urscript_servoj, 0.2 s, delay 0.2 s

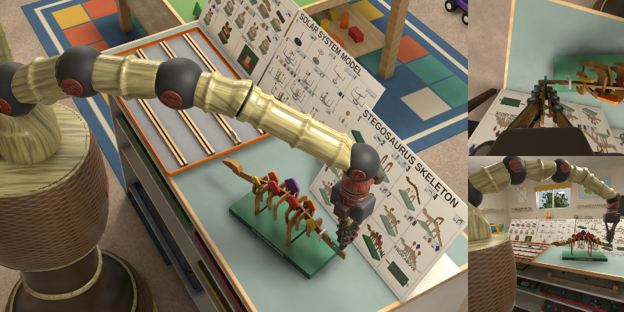R joints 22 63 11 39 0 67 119, 800 -304 140, -1 1 -100, -63 78 1, 4. Torso joints 249. Camera 462 -1217 1466, 5 67 -74, 100 -9 -1
servoj([0.3785, 1.0950, 0.1959, 0.6758, 0.0064, 1.1767, 2.0827])
rq_move(247)
set_torso([0.249])

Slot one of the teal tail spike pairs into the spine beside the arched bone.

servoj([0.3774, 1.1045, 0.1945, 0.6699, 0.0067, 1.1768, 2.0835])
rq_move(218)
